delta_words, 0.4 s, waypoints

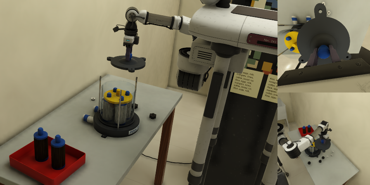R -1 560 1583, 0 100 2, 18 -2 98, 35. Base. Camera 880, 4 43 90, 100 -9 0

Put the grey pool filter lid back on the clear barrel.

R left 34 down 9 near 164 tipnear 1 cw 4 tipleft 1 close 35
